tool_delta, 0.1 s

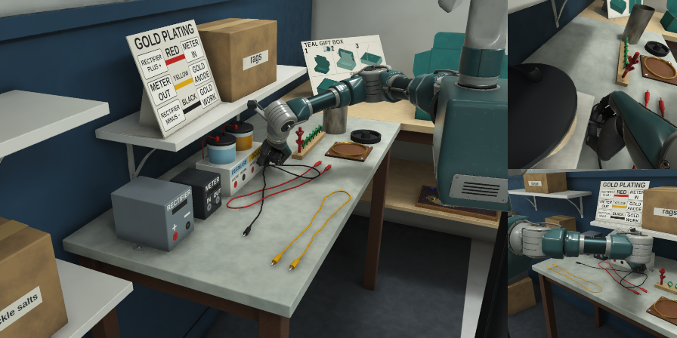R 18 591 1373, -47 88 4, 49 22 85, 1, tips 16 37 106, 18 59 109, 6 45 63, -10 43 56, -22 42 51. Base. Camera 614, 0 40 92, 100 1 0

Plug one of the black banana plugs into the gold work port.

R500500501500500500503t500497500i500502499m500500501r499500500l500500500 B500500500
